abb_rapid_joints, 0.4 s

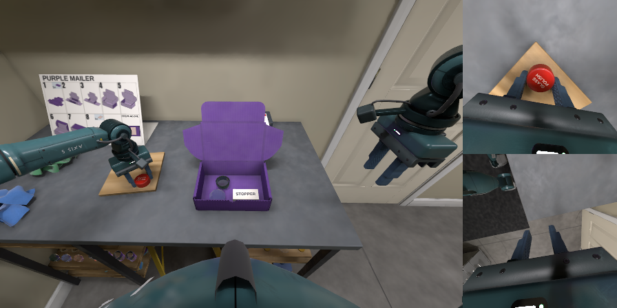R joints 117 72 -105 120 -78 96 -42, 368 -313 232, 0 -1 -100, 100 0 0, 36. L joints 75 53 -91 83 -97 76 -109, 503 331 24, -1 0 -100, -64 77 0, 49. Torso joints 405. Base. Head 1 43. Camera 112 1 518, 73 1 -68, 2 -100 0
T_ROB_R: MoveAbsJ [116.8,72.2,-104.5,120.3,-77.8,95.9,-42.4], vmax, fine, tool0;
T_ROB_R: g_MoveTo 36.0;
T_ROB_L: MoveAbsJ [75.1,52.9,-91.2,82.8,-96.9,76.4,-109.3], vmax, fine, tool0;
T_ROB_L: g_MoveTo 48.6;
Set_torso [405.0];
Set_base [0.0,0.0,0.0];
Set_head [1.0,42.9];

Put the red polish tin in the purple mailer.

T_ROB_R: MoveAbsJ [116.8,72.2,-104.5,120.3,-77.7,95.9,-42.4], vmax, fine, tool0;
T_ROB_L: MoveAbsJ [76.8,53.3,-91.8,83.8,-96.1,77.6,-108.8], vmax, fine, tool0;
T_ROB_L: g_MoveTo 42.6;
Set_head [0.9,42.8];
